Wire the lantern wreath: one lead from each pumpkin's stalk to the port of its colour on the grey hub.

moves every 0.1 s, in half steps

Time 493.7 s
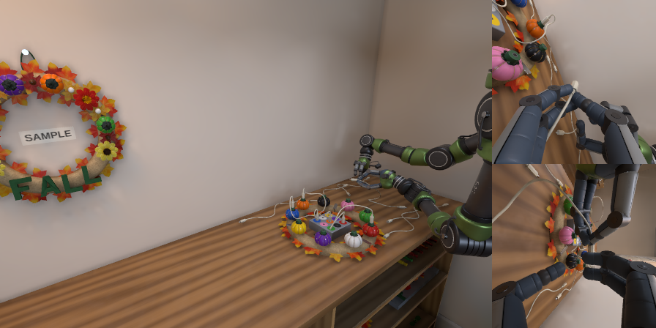C517 R634622555446539425478408468022t500480629i512519631m488519631e708586519 L630618540417524551512419558000t500504644i512490647m488501644e656617417

R511502494536478491500 L460462471484486454500
R512502492538478492500 L460462471485484453500
R510502491537478494500 L458464470485484453500
R511504489538478492500 L458466470485484453500
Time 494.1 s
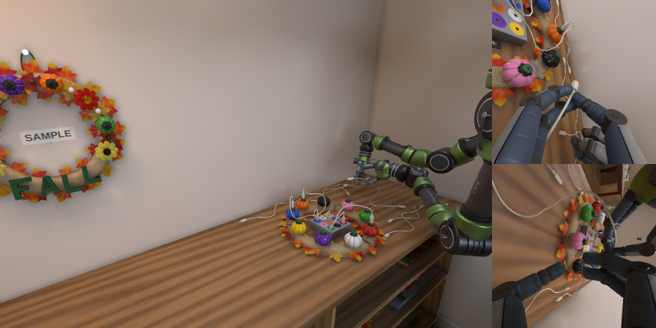C517 R636623554457555429480417448022t500480629i512519631m488519631e707588515 L623613535423548541487424564000t500504644i512490647m488501644e655617417

R509504489536478491500 L457470469485484453500
R509504489536476491500 L457472469485484453500
R507504488536476491500 L454474470485486453500
R509506489538476492500 L454476470485486453500
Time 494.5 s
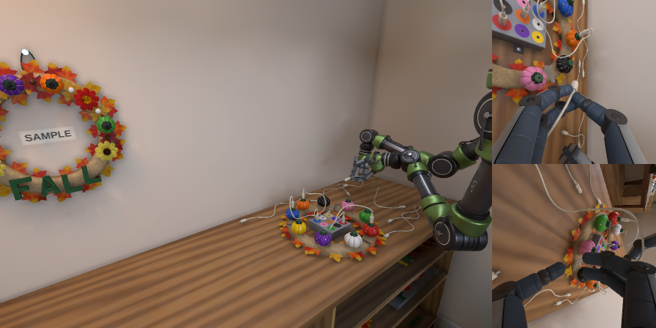C517 R638625553468571437484430430022t500480629i512519631m488519631e706591511 L616609530435570530463436567000t500504644i512490647m488501644e654616421

R507506488538478492500 L452478469483484452500
R508508486538478492500 L450480469483484452500
R508506486538478492500 L448484468483484452500
R509508484538478492500 L447490467485484453500
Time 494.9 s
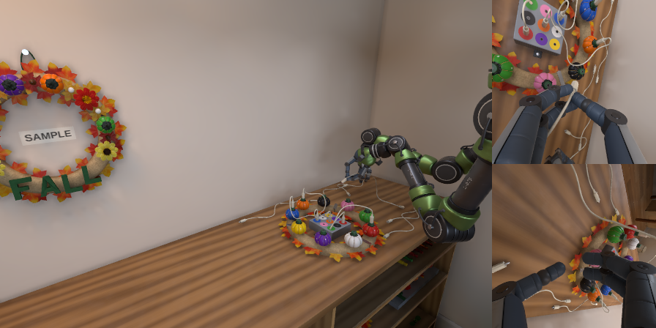C517 R639626551478584449491447416022t500480629i512519631m488519631e706595505 L609607525454587519442454568000t500504644i512490647m488501644e651614429

R506508485537478494500 L444492468485484453500
R507510483536478491500 L442496467485484453500
R507510483536476491500 L441500465484484454500
R509512484536476491500 L439506464484484454500
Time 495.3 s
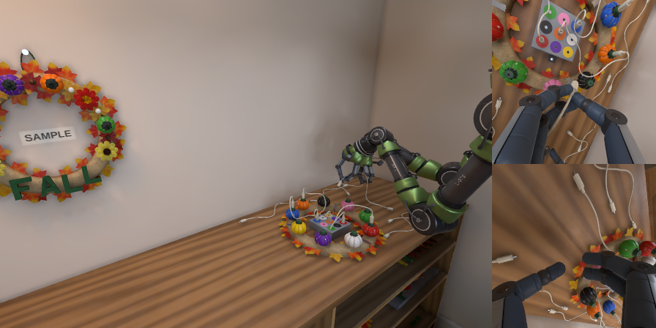C517 R640628550487593465500465406022t500480629i512519631m488519631e706599498 L600607520476597508428477565000t500504644i512490647m488501644e645611437

R509514484538476492500 L437512463484484454500
R507516483537478494500 L434520462485484453500
R507518483535478493500 L429530457485484453500
R508520482535478493500 L423542455486484455500
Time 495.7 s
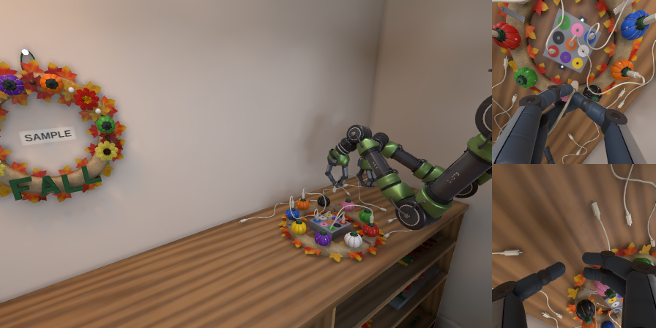C517 R641631548494598483511484402022t500480629i512519631m488519631e709604490 L590611514501600499419501559000t500504644i512490647m488501644e635607441

R510522482534480492500 L420558452488486462500
R510528482534482492500 L422574453492490473500
R509540484526484494500 L436586461495494485500
R508548486521488496500 L455586468
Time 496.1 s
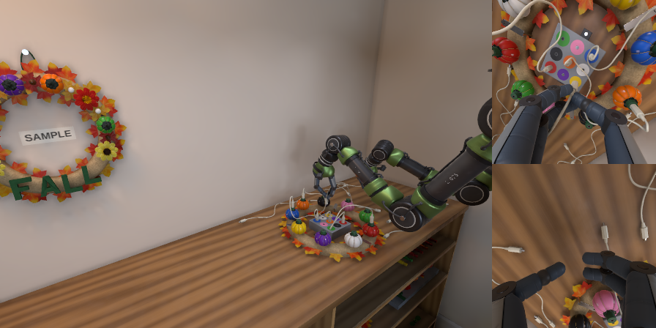C517 R642636546499600499521500402022t500480629i512519631m488519631e713608483 L579623507516599495418516554000t500504644i512490647m488501644e628607439

R506540490 L474564480
L489536489500500500500
R503510497
hold
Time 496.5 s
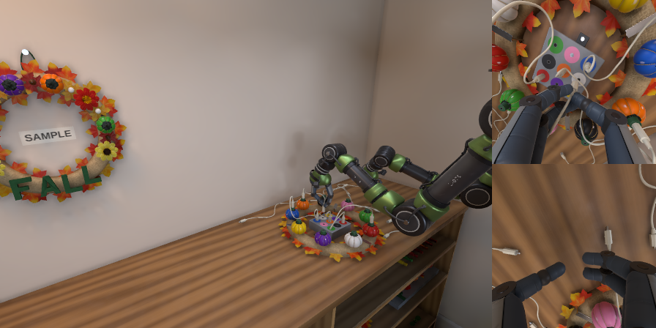C517 R643640545500600503523503403022t500480629i512519631m488519631e716610480 L576629505517598495418517554000t500504644i512490647m488501644e628608435

hold
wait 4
L504498502
hold
hold
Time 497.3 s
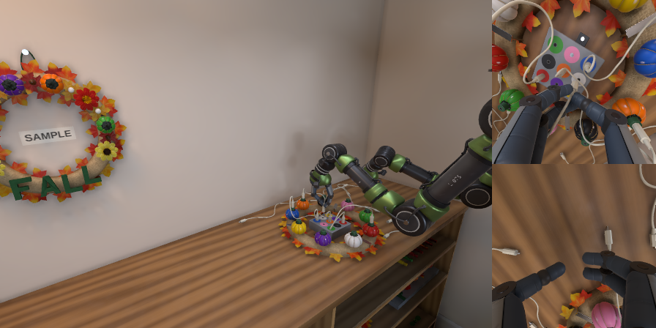C517 R643640545499600503523503403022t500480629i512519631m488519631e716610480 L577629505517598495418517554000t500504644i512490647m488501644e628608435

hold
hold
R516500478500492500500 L501510498507500503500
R530502454500486500500 L500524500512500507500
R545508434500480500500 L503530499
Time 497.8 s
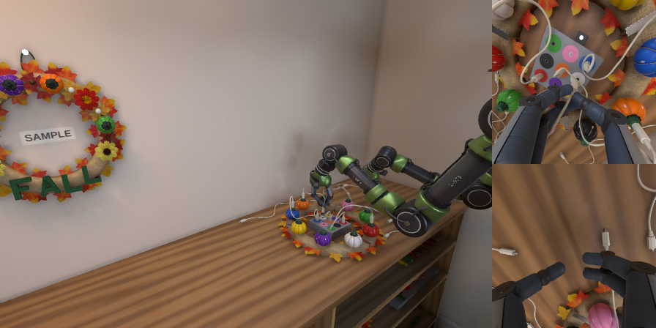C517 R644641544500600503525503403022t500480629i512519631m488519631e718611478 L576630506516599496418515554000t500504644i512490647m488501644e629609434

R550514427500478500500 L503528499
R546528437500480500500 L503524499504500502500
R537538448500484500500 L502522501
R523534466
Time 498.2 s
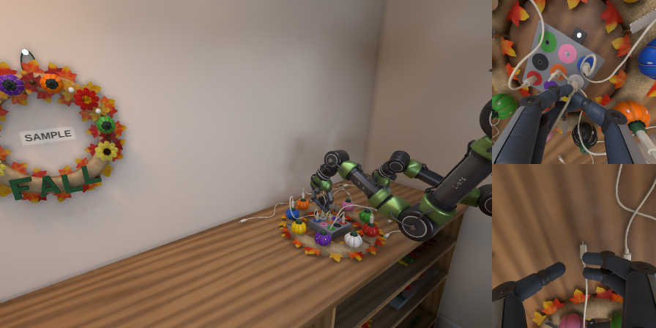C517 R651643533499600504535504406022t500480629i512519631m488519631e728615471 L577634505514599500417511555000t500504644i512490647m488501644e631610431

hold
L501502498
hold
hold
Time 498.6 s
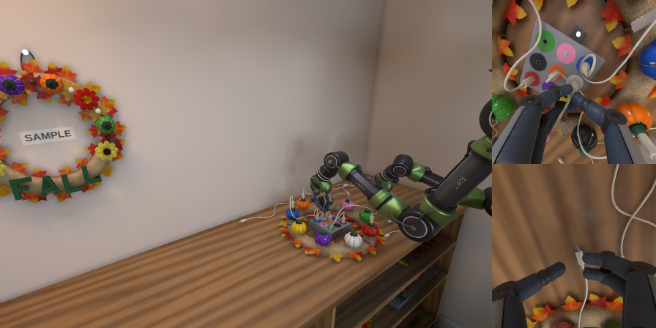C517 R653647530499600503538504408022t500480629i512519631m488519631e731616469 L576636506514599500417511555000t500504644i512490647m488501644e631610431

R503500499
hold
hold
R502506496500488500500 L503484499
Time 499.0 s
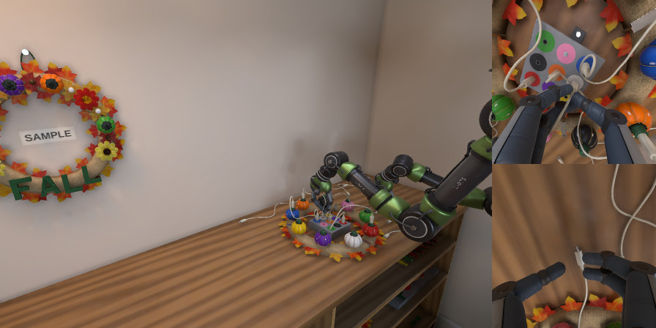C517 R653647530499600503538503408022t500480629i512519631m488519631e731616469 L576636506514599500417511555000t500504644i512490647m488501644e631611431

R501516492499476502500 L504470500
R502538490499472502500 L514464504499500502500
R503556488499478502500 L525470508498500504500
R502558490 L525494508497500503500
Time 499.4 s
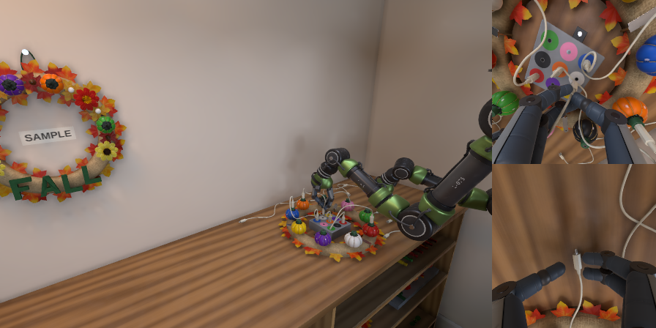C517 R653652529498600503549503413022t500480629i512519631m488519631e734616468 L578632506513599500417511555000t500504644i512490647m488501644e631610432

R502548494 L517514505
R502532496 L508524501
R501516498502498501500 L501520498
L490512494
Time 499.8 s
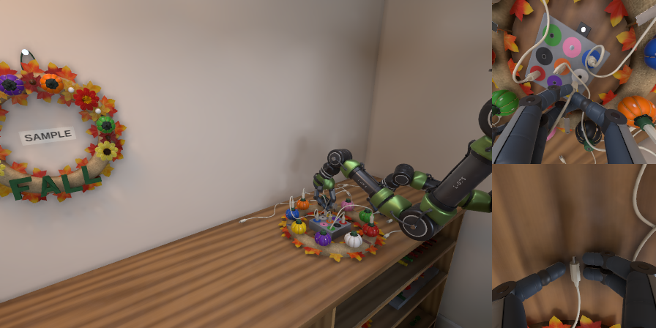C517 R653657529498600503551504414022t500480629i512519630m488519630e735617467 L580634507513599499417511555000t500504644i512490647m488501644e632610432

L478506491
L468502489
Ri500500501m500501501 L466500488
Rt500499501 L474500489
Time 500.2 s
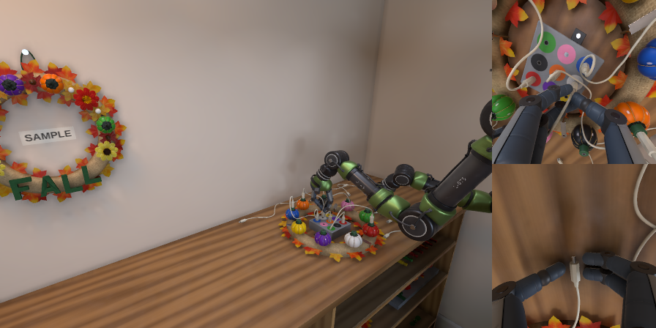C517 R653657529498600503551504414021t500480629i512519630m488518630e735617466 L576635505513599499417511555000t500504643i512490647m488501644e631610432

L487498495
L506496502
L518496508t500479487m500515491
Rm500502501 L521496507
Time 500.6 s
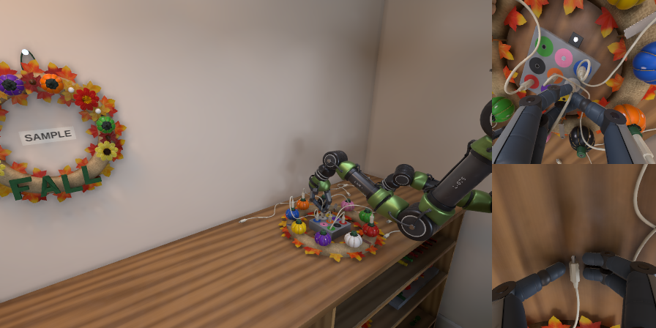C517 R653657529498600504551504414021t500480629i512519630m488518630e735617466 L574635505513599499417511555000t500502643i512489647m488500644e630610432

Rt500499502 L516498504
L508504501
L504508502
hold
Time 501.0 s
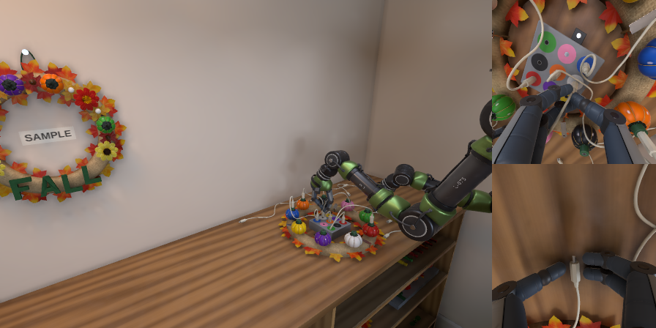C517 R653657529498600504551504414021t500481629i512519630m488519630e735617467 L577635506512599499417511555000t500502643i512490647m488500644e631610432

Rt500498501i500499501
hold
Rt500497502
Rm500501502
hold
Rt500503501i500496501m500497501 L501504498
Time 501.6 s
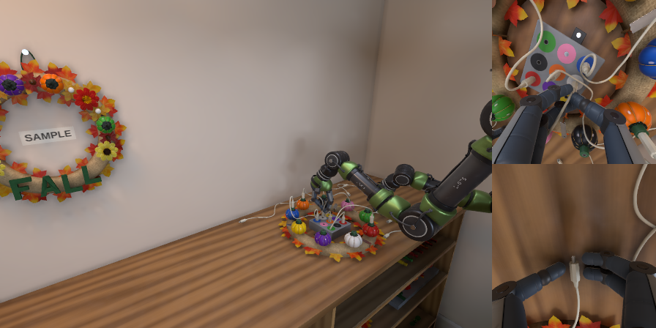C517 R653657529498600504551504414021t500480629i512519631m488519631e735617466 L577636506512599499417511555000t500502643i512490647m488500644e631610432

Rt500505500i500495500m500495500 L501510498
R502508501i500495500 L501518498
R503508499t500505500i500495500m500495500 L503528499
Rt500505500i500495500m500495500 L503532499
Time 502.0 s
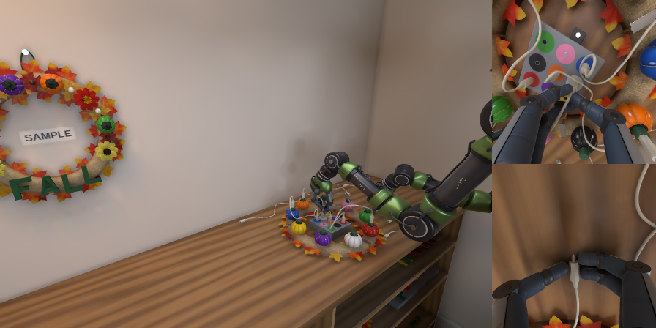C517 R653657529497600504551505414012t500485629i512513630m488514630e735617467 L576637506512599499417511555000t500501642i512490647m488500644e631610431

Ri500495500m500495500 L503528499
Rt500501500i500499500m500499500
Rt500505497i500497498m500497498 L503516497
Rt500509494i500494496m500494496 L503506497
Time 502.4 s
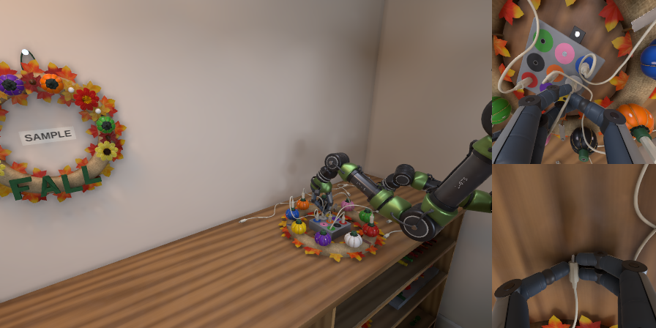C517 R653657529497600504552505414009t500486629i512511631m488512631e735617467 L576637506512599499417510555000t500500641i512489647m488500644e631610432

Rt500510494i500493496m500493496 L502500496
L502496496
hold
L503496497
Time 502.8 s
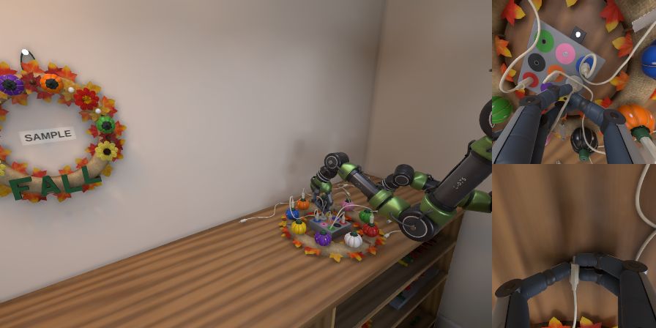C517 R653658529498600503551504414006t500488627i512510629m488511629e735617467 L577637506513599499417511555000t500501642i512489647m488501644e631611432

hold
hold
hold
R497478501499502502500 Lt500484490i500520490m500511493
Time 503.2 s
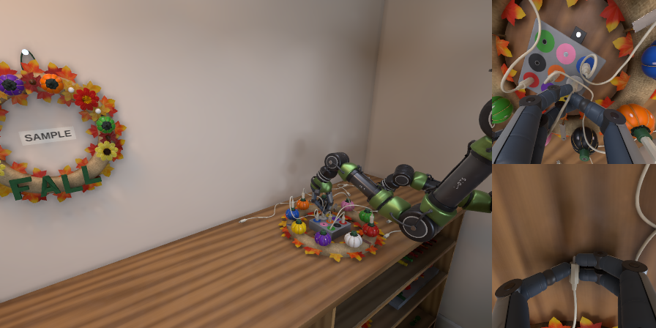C517 R653658529498600503551504414006t500488627i512510629m488511629e735617466 L577637506513599499417511555000t500501642i512490647m488501644e632611431

R491452507500504506500 Lt500499498i500507496m500498499
R479430515500510515500t500506497i500495498m500495498 Lt500516502i500493499m500482502
R469424522503514525500t500505498i500496498m500496498 Lt500522504i500487500m500478503
R466430525504518532500 Lt500523503i500486500m500480503
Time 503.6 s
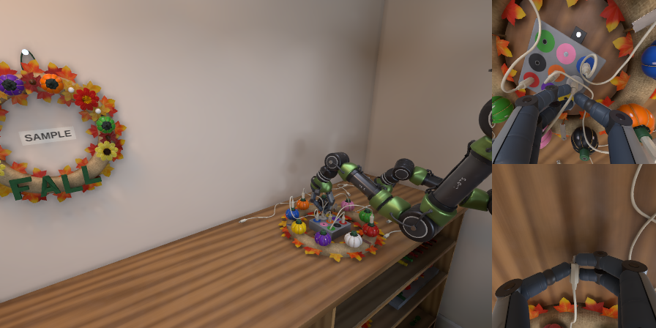C517 R650650531492600503548507412006t500488628i512511629m488511630e734616468 L577637506513599499417511555010t500513644i512485646m488488645e632611431

R460436529504520536500 L500494500t500512501i500491500
R460442529505522539500 L503468503t500504500i500497500
R457446530509522541500 L508438512
R457452530512522540500 L514410528503498497500
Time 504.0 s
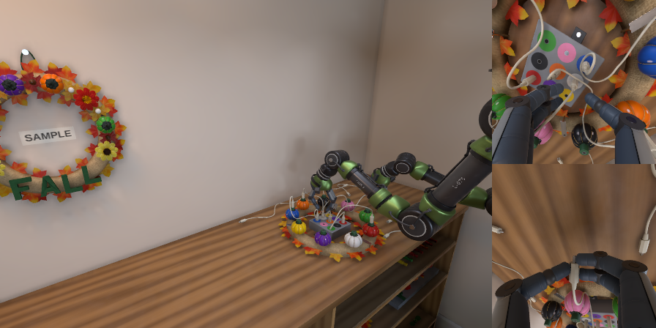C517 R643640535473596508535518408006t500488628i512511629m488511630e733616469 L577633506513599499417511555031t500525645i512476646m488477647e631610433

R455454529514520540500 L522396546505494493500t500499500
R455458529515520541500 L531394565509488484500
R455460529517518542500 L537398578512482477500
R456462527518518540500 L543408585517476470500
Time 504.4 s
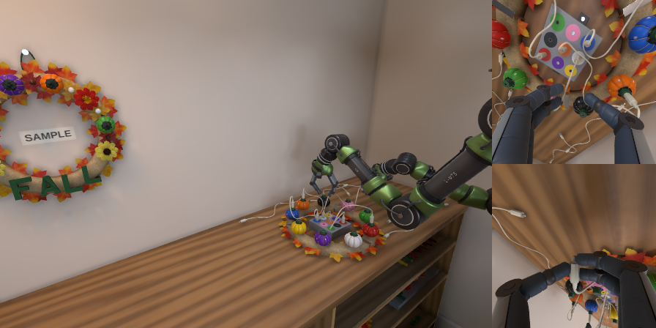C517 R636634540456588518521529407006t500488628i512511629m488512630e733616468 L580620513517599502416513552031t500524645i512477647m488476647e626605442

R458462528520516541500 L546408593521472465500
R462462528520512541500t500506497i500495499m500492496 L554400600526470463500m500502496
R513494499500500500500t500507496i500495499m500490495 L512492496499500502500t500498500i500502500m500504494 B500500500
R532506492i500496499m500488493 L507494488499504508500m500504493
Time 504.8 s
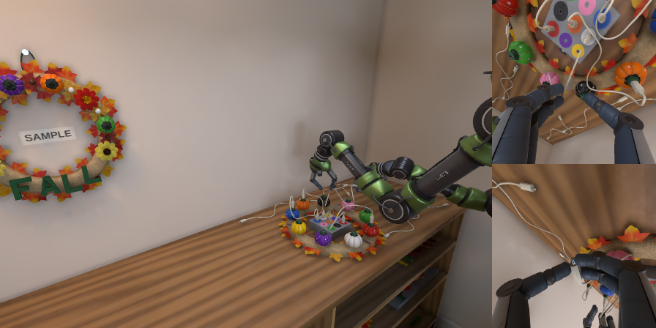C517 R626629543442576530508541409007t500488628i512509629m488515632e733617467 L583618520529595509412523542028t500524645i512477647m488479650e625603445

L505488487497506507500i500502500m500501493
Ri500496499
Lm500496496
R501500498t500508496m500488492 Lm500494497
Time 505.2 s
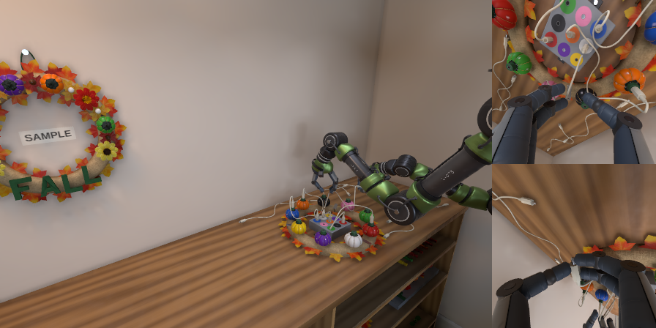C517 R631630543447581526512537408006t500488628i512509629m488514631e734616468 L583619518525597505413520545024t500522645i512479646m488484645e626603444

L506476511m500494497
Rm500488493 Lm500494498
hold
hold
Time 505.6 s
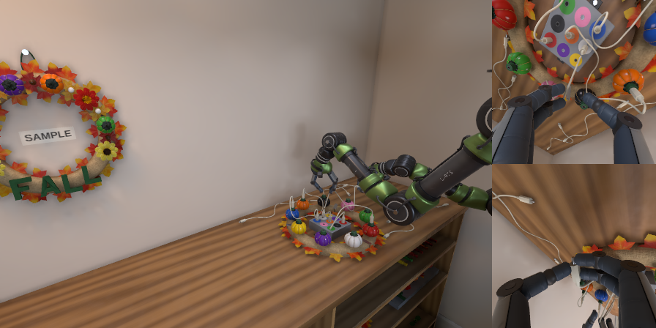C517 R631630542447581526512537408006t500489628i512509629m488513631e733616468 L582619518525597505413520545025t500522645i512479646m488481645e626603444

R501490487 L505482509m500495499
R496482472 L501486503
R493474460 L499492497m500494499
R491472453 L498496495m500494500
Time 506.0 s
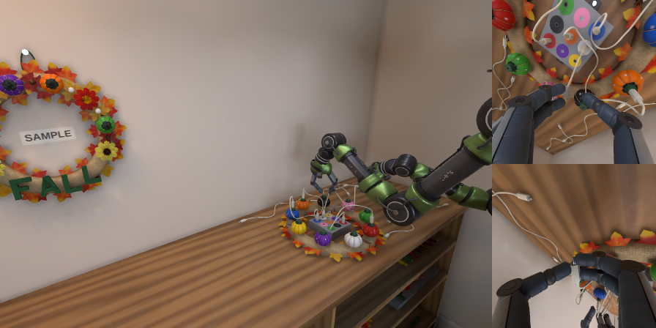C517 R630629539447581526512537408006t500488628i512509629m488513631e733616467 L582620517526597506413520545026t500522645i512479646m488480645e625604443

R491470453 L497500492
R491472455 L495502491
R492480466 L496502494m500496500
Rm500488492
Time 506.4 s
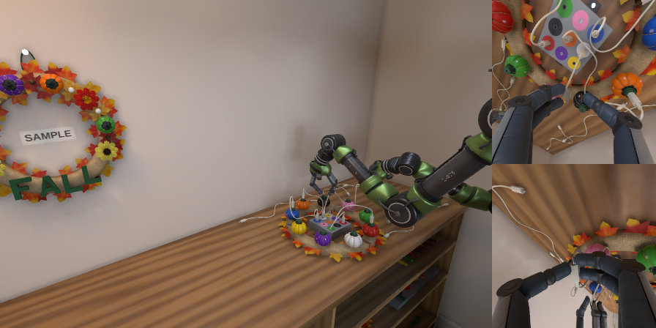C517 R628625532447581526512537408006t500488628i512509629m488513631e733616466 L581621516526596507413520545027t500522645i512479646m488477646e625604442

R499494491 Lm500498501
hold
Lm500500501
L503494499m500502500
L500494500m500503499
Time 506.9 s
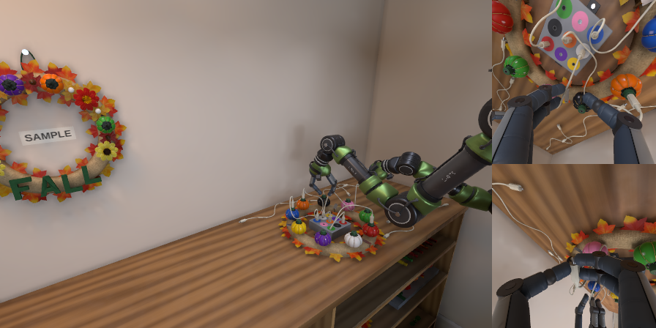C517 R627624531447581526512537408005t500488628i512509629m488513630e732616466 L580621516526596507413521545028t500522645i512479646m488476647e625604442

L486494503m500503499
L472496506m500503499
L472494506
Lm500506498
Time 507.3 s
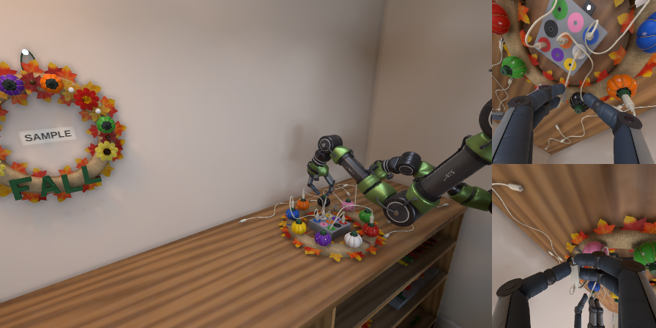C517 R628624531447581526512537408005t500488628i512509630m488511629e732616466 L578621516526596507413520545028t500522645i512479646m488475648e623603442

Lm500506498
hold
Lm500503499
hold
Li500490500m500490501
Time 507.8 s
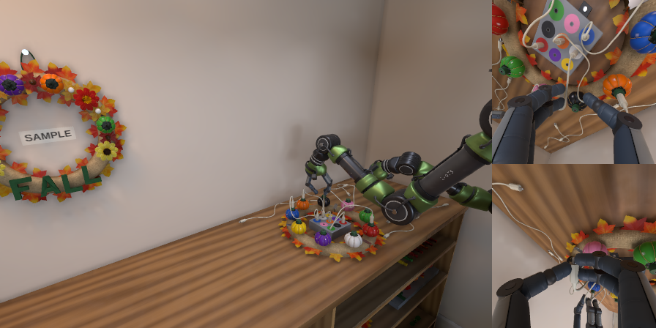C517 R628624531447581526512537408005t500488628i512509630m488511629e732616466 L576620517526596507413521545025t500522645i512479646m488481646e622603443

R503498499 Li500482502m500482502
Li500480502m500481503
Li500480501m500480501
Li500481500m500480500
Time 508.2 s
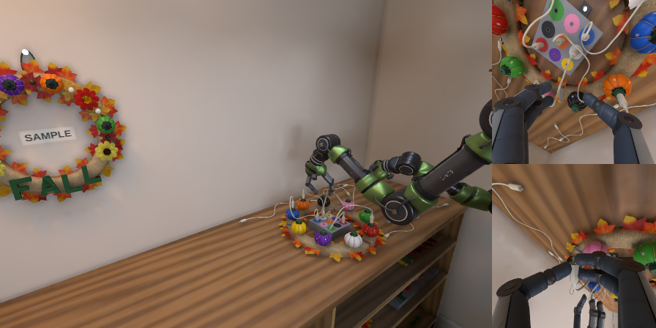C517 R628624531447581526512537408005t500488628i512509630m488511629e732616466 L576620517526596507413521545048t500522645i512456649m488458649e622603443

Li500485499m500483499
Li500489500m500487500
Li500491500m500491500
Li500493500m500493500
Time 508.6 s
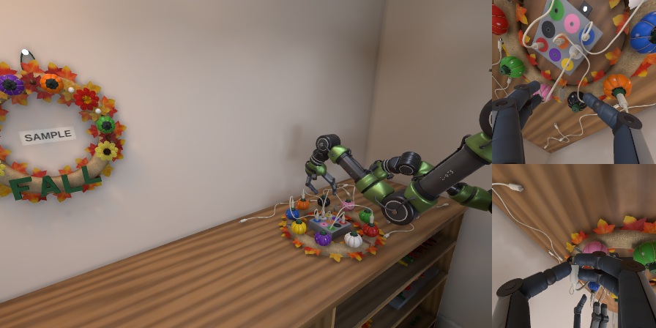C517 R628624531447581526512537408005t500488628i512509630m488511629e732616466 L576620517526596507413521545064t500522645i512441648m488442648e622603443

Li500493500m500493500
Ri500495498m500491495 Li500493499m500493499
Li500493499m500493499
Li500493499m500494499
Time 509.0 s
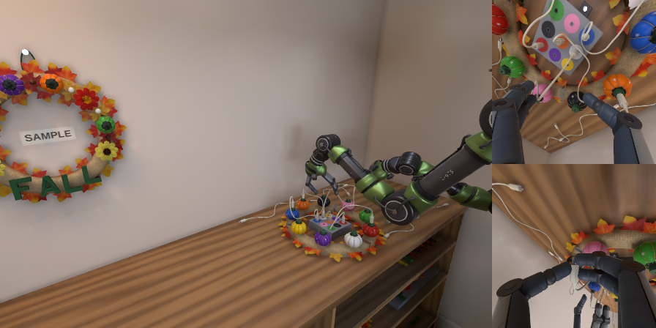C517 R628624531447581526512537408005t500488628i512509630m488511629e732616466 L576620517526596507413521545072t500522645i512432648m488434648e622603443

Li500494499m500495499
Li500495499m500495499
Lm500495499
hold
L503496499
L503492497m500499500
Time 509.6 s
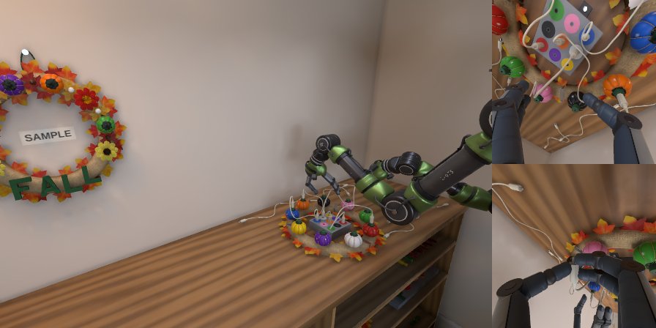C517 R628624531447581526512537408005t500488628i512509630m488511629e732616466 L576620517526596507413521545078t500522645i512426647m488427646e622603443

L505488498
L506484496
L506484496
L506482496
